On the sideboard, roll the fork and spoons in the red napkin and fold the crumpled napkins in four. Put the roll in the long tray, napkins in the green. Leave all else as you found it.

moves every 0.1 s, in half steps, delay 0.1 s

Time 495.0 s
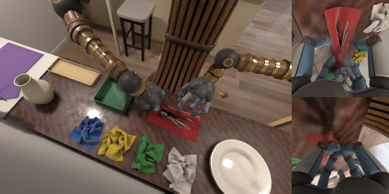C561 R521664334541590516585456529003t500490676i510500676m502512676r488499676e428580402 L559662325464586464548484414079t500549679i549500679m500451679r451500679e687593333

L475534506
L481534505
L486532501
L494528501
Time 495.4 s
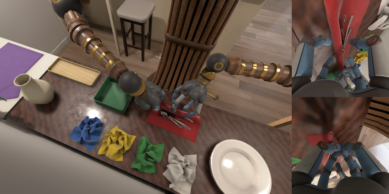C561 R521665334541590516585456529003t500490676i510500676m502512676r488499676e428580402 L554669326462585463548484414079t500549679i549500679m500451679r451500679e682598335

L496524501
L497518495
L495512489
L494506483
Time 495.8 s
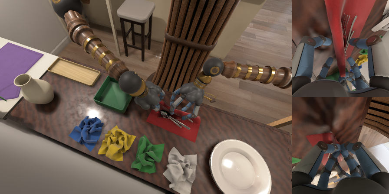C561 R521664334541590516585456529003t500490676i510500676m502512676r488499676e428580402 L552674325462585463548484414079t500549679i549500679m500451679r451500679e681600335

L492500481e493502497
L492496483
L495498487
L498500490
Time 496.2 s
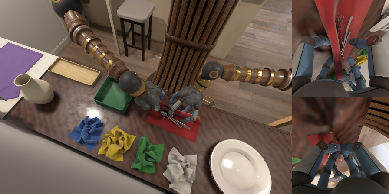C561 R521664334541590516585455529003t500490676i510500676m502512676r488499676e428580402 L551674321462585463548485414079t500549679i549500679m500451679r451500679e679600335

L499498494
hold
hold
hold
L501500504500500502500t500499500i499500500
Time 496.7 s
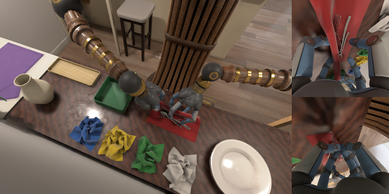C561 R521664334541590516585455529003t500490676i510500676m502512676r488499676e428580402 L550674320462585463548484414079t500549679i549500679m500451679r451500679e679600334

Lt500498500i497500500m500502500r502500500
L500500508501500504500t500497499i495500499m500505499r505500499
L500500510501500506500t500498500i498500500m500502500r502500500
L501500512503500505500i498500500m500502500r502500500
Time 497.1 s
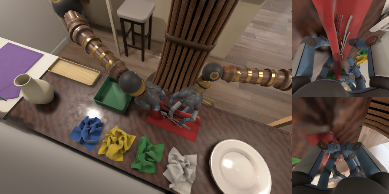C561 R521664334541590516585455529003t500490676i510500676m502512676r488499676e428580402 L550675321460584464549486414074t500547678i546500678m500454678r454500678e680600335

L501500514504500507500t500495499i493500498m500506498r506500498
L499500515502500510500t500496500i496500500m500504500r504500500
L499500513502500508500t500499500i498500500m500502500r502500500
L499500513503500505500t500496499i494500499m500506499r506500499
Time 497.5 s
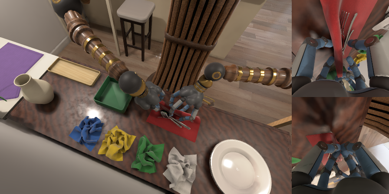C561 R521664334541590516585455529003t500490676i510500676m502512676r488499676e428580402 L550675323455583466550491414066t500543678i542500678m500458678r458500678e683600337

L496500511t500497501i497500501m500502501r503500501
L496500507500500502500t500497501i497500501m500503501r503500501
L493500506t500497501i497500501m500502501r502500501
L493500506t500495500i495500500m500504500r505500500
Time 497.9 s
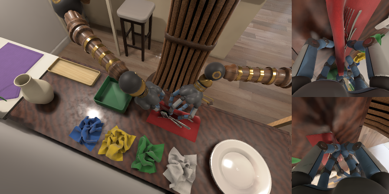C561 R521664334541590516585455529003t500490676i510500676m502512676r488499676e428580402 L549675325454582467550493414060t500540679i539500679m500460679r461500679e684601339

L493500506t500494500i495500500m500505500
L495500505t500495500i495500500m500505500r505500500
L495500503t500495500i495500500m500505500r505500500
L491498498t500495500i495500500m500505500r505500500
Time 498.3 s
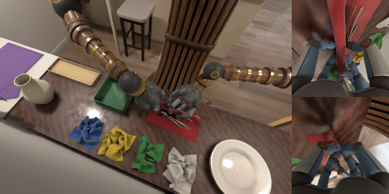C561 R521664334541590516585455529003t500490676i510500676m502512676r488499676e428580402 L547675326454582467550493414048t500533679i533500679m500466679r466500679e682602339

L490494492t500495500i495500500m500505500r505500500
L494490491t500499500i499500500m500502500r501500500
L498484492t500496498i494500498m500505498r506500498
L501480496t500498500i498500500m500502500r502500500
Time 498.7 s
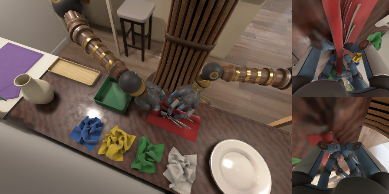C561 R521665334541590516585455529003t500490676i510500676m502512676r488499676e428580402 L546674324454582467550493414039t500529679i528500679m500470679r471500679e681602338

L504480499t500497499i495500498m500504498r504500498
L504482499t500494498i491500496m500510496r509500496
L502482500t500500501i501500501m500501501r500500501e501498498
L502488500t500500501i500500501m500499500r499500500
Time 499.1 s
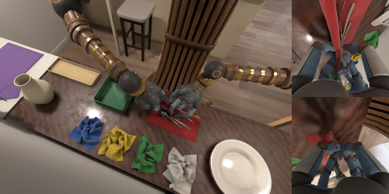C561 R521664334541590516585456529003t500490676i510500676m502512676r488499676e428580402 L546670323454582467550493413026t500523677i521500676m500478676r478500676e681600336

L502494501t500503502i505500503m500496503r496500503
L500496502i503500501
L500498502t500501500
hold
hold
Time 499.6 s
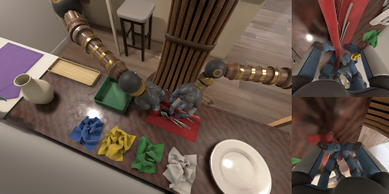C561 R521664334541590516585455529003t500490676i510500676m502512676r488499676e428580402 L546669323454582467550493413033t500526679i526500679m500474679r474500679e682600336

L502496500
L504494499500500498500
L504492499499500496500
L506488499497500495500
L508484498496500493500
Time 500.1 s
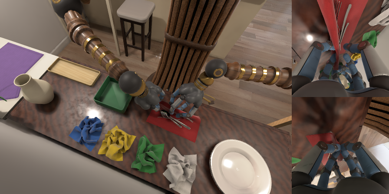C561 R521664334541590516585456529003t500490676i510500676m502512676r488499676e428580402 L547668323454583467550493414033t500526679i526500679m500474679r474500679e682599335

L510484498496500493500
L513486495497500495500
L517488494499500494500
L519494495499500494500
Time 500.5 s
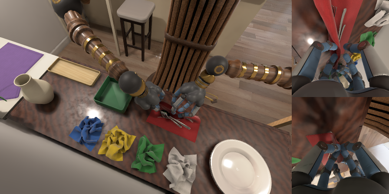C561 R521664334541590516585455529003t500490676i510500676m502512676r488499676e428580402 L549665321459584465549488414033t500526679i526500679m500474679r474500679e681597333

L519498495
L519500493500500498500
L519500493499500496500
L519500495497500497500
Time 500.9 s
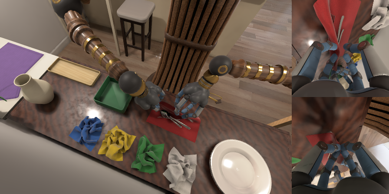C561 R521664334541590516585455529003t500490676i510500676m502512676r488499676e428580402 L553664320461585464549486414033t500526679i526500679m500474679r474500679e683594332

L519500495e514494505
L519500493500500498500e513492503
L519500495499500496500e510490500
L518498496
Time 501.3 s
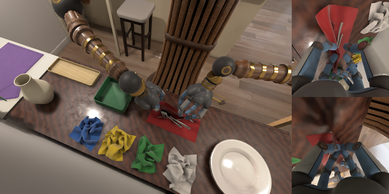C561 R521664334541590516585455529003t500490676i510500676m502512676r488499676e428580402 L558664318463585463548484414033t500526679i526500679m500474679r474500679e687592332

L514500497
L510500498500500498500
hold
L502498501
